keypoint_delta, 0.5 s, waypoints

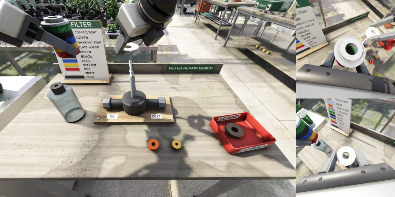R -55 127 346, -50 71 49, 70 0 71, 55. L -212 122 326, 50 71 50, 71 0 -70, 54. Base. Head 0 43. Camera 391, 0 69 73, 100 0 0

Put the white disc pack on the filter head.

R500615500507501507493501493 L500500500496499503504499496 B500500500
